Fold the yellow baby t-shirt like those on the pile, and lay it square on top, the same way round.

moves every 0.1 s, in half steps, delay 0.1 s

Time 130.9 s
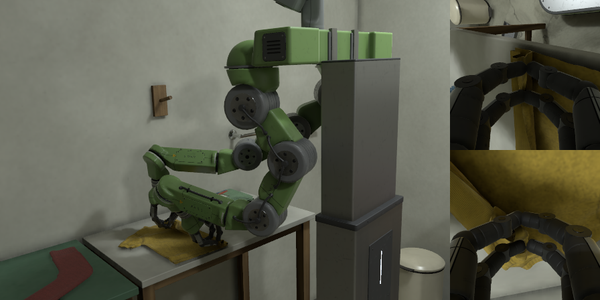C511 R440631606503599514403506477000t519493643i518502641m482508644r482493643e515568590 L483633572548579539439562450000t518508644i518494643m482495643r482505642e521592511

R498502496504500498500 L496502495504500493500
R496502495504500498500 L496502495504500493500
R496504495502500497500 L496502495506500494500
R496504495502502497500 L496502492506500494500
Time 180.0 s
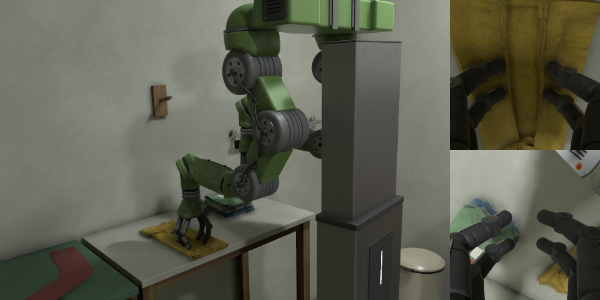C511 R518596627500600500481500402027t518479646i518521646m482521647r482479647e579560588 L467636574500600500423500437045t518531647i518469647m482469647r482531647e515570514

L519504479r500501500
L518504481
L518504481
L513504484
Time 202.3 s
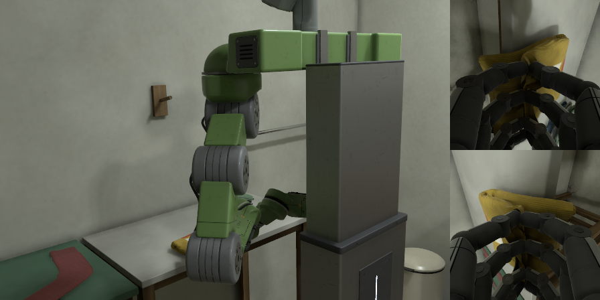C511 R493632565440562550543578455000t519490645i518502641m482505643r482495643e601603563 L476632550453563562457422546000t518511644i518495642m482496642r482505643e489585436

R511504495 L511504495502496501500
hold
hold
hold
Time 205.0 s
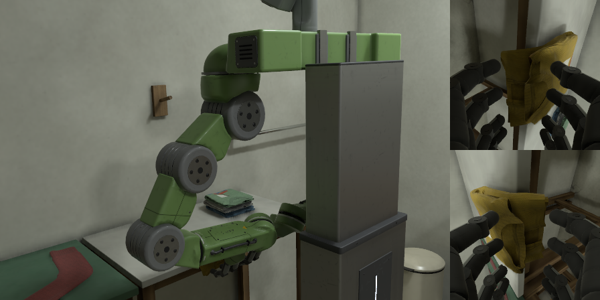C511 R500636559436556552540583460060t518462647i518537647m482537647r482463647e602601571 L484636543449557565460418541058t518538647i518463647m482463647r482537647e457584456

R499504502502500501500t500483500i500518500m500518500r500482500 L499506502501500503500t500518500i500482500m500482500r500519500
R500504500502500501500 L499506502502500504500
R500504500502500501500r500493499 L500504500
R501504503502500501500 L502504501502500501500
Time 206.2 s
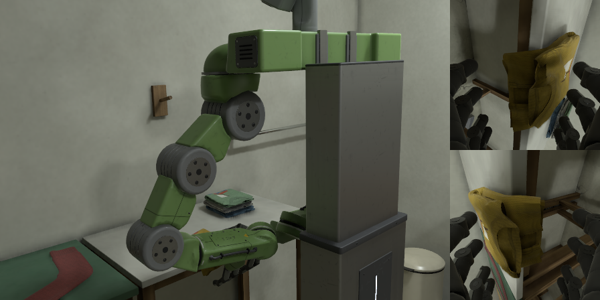C511 R499639560434552554537585463105t518440647i518560647m482560647r482439646e602601572 L483639544447552567463415538104t518561647i518440647m482440647r482561647e457586458

R500504500501500503500 L500506500502500501500
R502504501502500504500 L499506502
R502504501 L501504503502500501500
R499504502 L500504500
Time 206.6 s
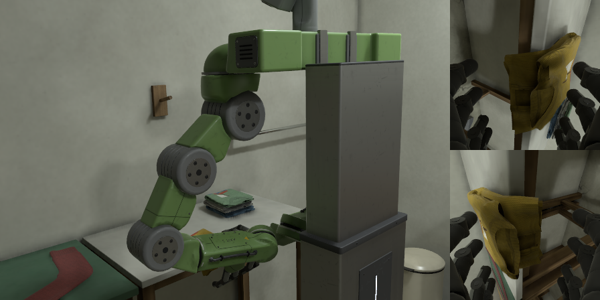C511 R499640560433550555535586464105t518440647i518560647m482560647r482439646e602602572 L483641544446551567464414537104t518561647i518440647m482440647r482561647e457586459

L500502500501500503500
hold
hold
hold
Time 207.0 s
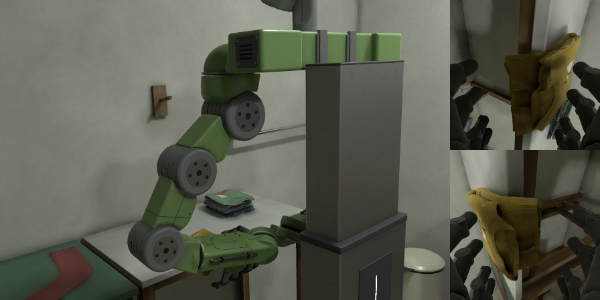C511 R499641560433550555535586464105t518440647i518560647m482560647r482439646e602602572 L482641544446550567465414536104t518561647i518440647m482440647r482561647e457587460

Rt500507500i500496500m500496500r500506500 L502498501t501493500i500504500m500505500r500495500
R499496502498500499500t500513500i500490500m500490500r500512500 L499496502499500497500t501487500i500510500m500510500r500490500
R498492503497498498500i500490500m500489500r500513501 L498494503498500496500t500488500i500511500m500511500r500489500
R497490505495498497500t500507500i500490500m500489500r500513501 L497492505496500495500i500511500m500511500r500489500
R497490505496500495500t500503500i500490500m500490500r500505500 L497490505496500495500t500497500i500510500m500509500r500490500
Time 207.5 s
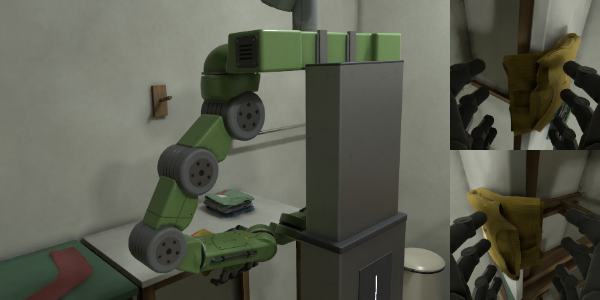C511 R498640561433552554537585463084t518452647i518551647m482551647r482451647e602601571 L482640545447552567463415537083t519549647i518450647m482450647r482551647e458586457

R495490504496500495500t500503500i500496500m500496500r500504500 L497490505496500495500t500497500i500504500m500504500r500496500
R494490506495498497500t500505500i500496500m500496500r500503500 L497492505496500495500t500495500i500504500m500504500r500496500
R496490507495498497500t500499500i500494499m500494499r500507499 L497492505496500495500t500497500i500512499m500512499r500488499
R497490505494500494500t500510499i500477496m500477496r500523496 L497492505494500494500t500502500i500502500m500502500r500498500
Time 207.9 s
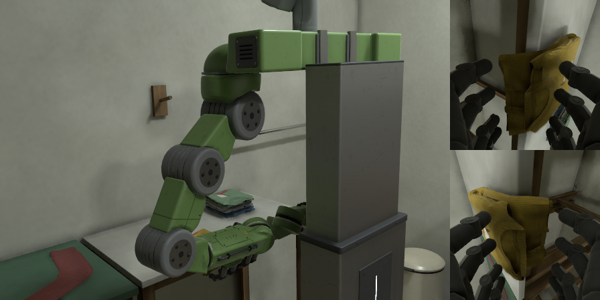C511 R497638562435556551540583460073t518456647i518544647m482544647r482457647e604601569 L481639546449556565460417540071t518544647i518457647m482457647r482544647e463585450

R497490505494500494500t500501500i500499500m500499500r500500499 L497490505494500494500t500499500
R496488507495500497500t500501500m500506501r500494501 L495490504496502495500
R496490507495500497500 L495492504496502495500
R497490505496498495500 L496492507496500495500
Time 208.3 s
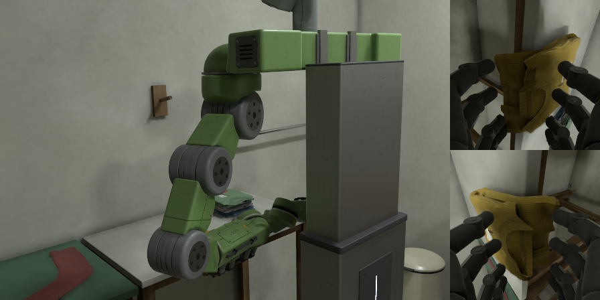C511 R496636563437560549543580457066t518458647i518540647m482539647r482461646e604601567 L480637547451560563457421543068t518543647i518459647m482458647r482542647e471584443

R496490507496498495500t500503500i500496500m500496500r500504500 L497492508496500495500t500498500i500503500m500503500r500497500
R493492507495500497500t500505500 L494494508496500495500t500495500i500505500m500505500r500495500
R492496509495502497500t500505500i500495500r500505500 L492494509496502495500
R491498511495504497500t500505500i500496500m500496500r500504500 L489498512496504495500t500495500i500505500m500505500r500495500
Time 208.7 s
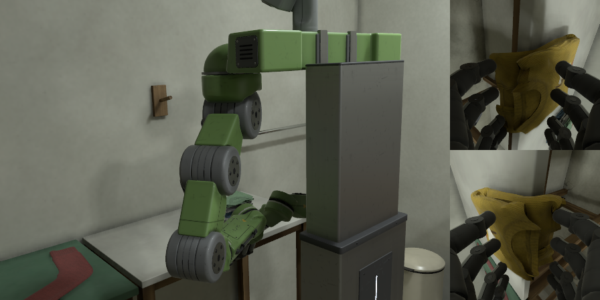C511 R495634564438563546545577455061t518461647i518538647m482538647r482462647e604602565 L479636548454564561454424545062t518540647i518461647m482461647r482539647e480585439

R491500511496504495500t500508499i500488498m500488498r500512498 L487500513496504495500t500499500i500502500m500502500r500498500
R488500511496504495500t500502500i500498500m500498500r500502500 L486500514495504497500t500490498i500514497m500514497r500486497
R487498513495506497500 L486498514495506497500t500497500i500502500m500502500r500498500
R488496511495504497500 L487496513t500492499i500510498m500510498r500490498
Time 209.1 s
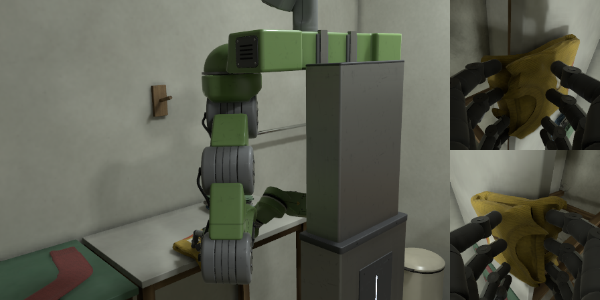C511 R492634566442567546546574451049t518467646i518531646m482532646r482469646e602603562 L476636551457568560453427549046t518533646i518470646m482470646r482531646e495586437

R492494509498502496500 L488490511498504496500t500503501i500495501m500495501r500505501
R492488509498502496500 L491484511
R493486507 L493480507498500499500
R495488504 L495482504498500499500
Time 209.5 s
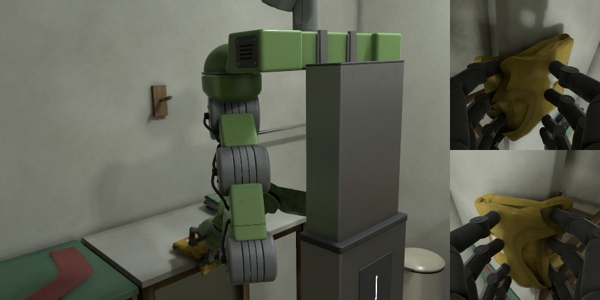C511 R490633568445570546547571448054t518466647i518535647m482534647r482466647e599603559 L474633553460569560453428552050t518534647i518467647m482467646r482533646e505587439

R498492503 L498486503
R498494503 L499494502
Ri500497499
hold
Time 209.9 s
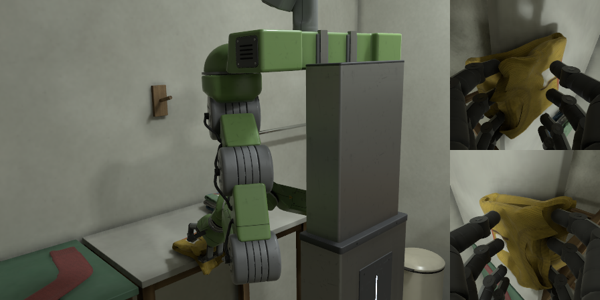C511 R490631569445570546547571448056t518466647i518537647m482534647r482466647e598604558 L473631554461570560452429552052t518535647i518466647m482466647r482534647e507587440

Ri500496499
Ri500496500
Ri500496500
Ri500495500
Lt500497500i500503500m500503500r500497500
Lt500494500i500505500m500505500r500495500
L502502501i500505500
Ri500495500 L503504499t500494500i500505500m500505500r500495500
L501504498t500494500i500505500m500505500r500495500
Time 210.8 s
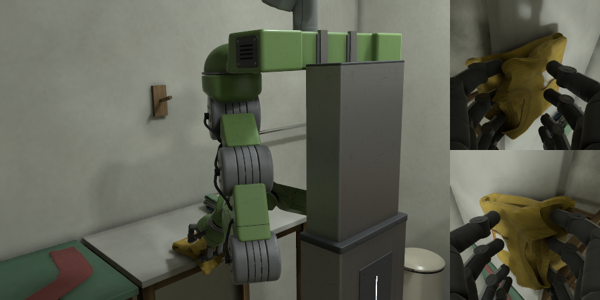C511 R490631569445570546547571448054t518466647i518535647m482534647r482466647e597604558 L474631554461570560452429552044t518530647i518470647m482470647r482531647e507587440

L501504498t500494500i500505500m500505500r500495500
Ri500495499 L503504499t500494500i500505500m500505500r500495500
L503504499t500494500i500505500m500505500r500495500
Ri500495499 L501504498497500501500t500494500i500505500m500505500r500495500
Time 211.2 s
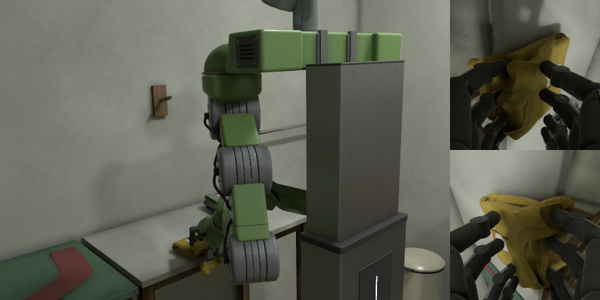C511 R490631569445570546547571448053t518466647i518535647m482534647r482466647e597604558 L474632553461570560452429552031t518522647i518475647m482475647r482525647e506587439

L501502498t500494500i500505500m500505500r500495500
L503502499t500494500i500505500m500505500r500495500
Ri500500501 L503502499t500494500i500505500m500505500r500495500
Ri500501501 L504504498t500494500i500506500m500505500r500495500
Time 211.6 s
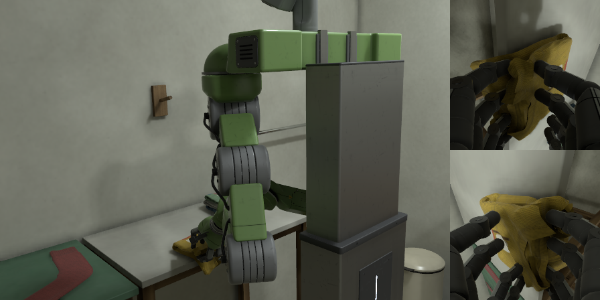C511 R490631569445570546547571448049t518466647i518530646m482534647r482466647e597604558 L474633553461571559453429553018t518515647i518481647m482481647r482519647e505587439

Ri500502501 Lt500494499i500506500m500505500r500495500
L503504499t500493499i500506500m500505500r500495500
Ri500503501 L503504499t500493499i500507499m500505500r500495500
Ri500504501 L501504498i500508499m500505500r500495500
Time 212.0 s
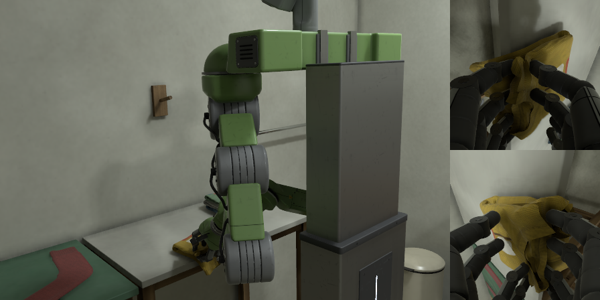C511 R490631569445570546547571448049t518466647i518531646m482534647r482466647e597604558 L475634552461571559453429553008t518509647i518485648m482486647r482514647e504587439

L501502498i500508499m500505500r500495500
Ri500505500 L502502497t500498499i500503499m500506500r500494500
Li500503498m500506499r500494499
Ri500506500 L500502500m500507499r500493499
